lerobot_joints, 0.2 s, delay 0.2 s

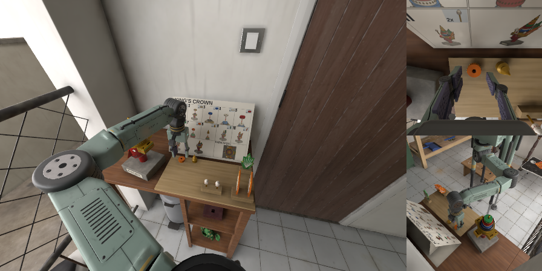R joints -65 99 89 94 -99 -90 -22, 739 160 63, 0 0 -100, -13 -99 0, 49. Torso joints 605. Camera 242 7 568, 79 7 -61, 8 -100 0
{"j1.pos": -64.7, "j2.pos": 99.3, "j3.pos": 89.3, "j4.pos": 94.1, "j5.pos": -99.3, "j6.pos": -90.3, "j7.pos": -21.9, "grip.pos": 41, "t1.pos": 605.4}

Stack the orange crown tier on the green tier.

{"j1.pos": -65.0, "j2.pos": 97.3, "j3.pos": 90.7, "j4.pos": 95.2, "j5.pos": -96.9, "j6.pos": -88.5, "j7.pos": -22.5, "grip.pos": 41, "t1.pos": 605.4}
